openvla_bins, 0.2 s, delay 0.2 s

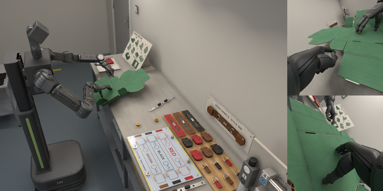R -308 -17 2029, 40 67 62, 49 -73 47, 81, tips 12 -12 102, 18 90 104, 3 90 105, -10 90 103, -24 88 86. L -304 -162 2238, 10 98 18, -83 -2 55, 0, tips 28 -66 79, 25 -92 102, 4 -34 54, -9 -31 49, -19 -31 46. Base. Camera 1947, 1 -83 -55

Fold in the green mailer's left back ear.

128 129 129 123 119 142 255 128 128 128 128 128 128 128 128 128 128 128 128 128 128 128 129 123 118 135 131 130 0 128 128 128 128 128 128 128 128 128 128 128 128 128 128 128 128 128 128
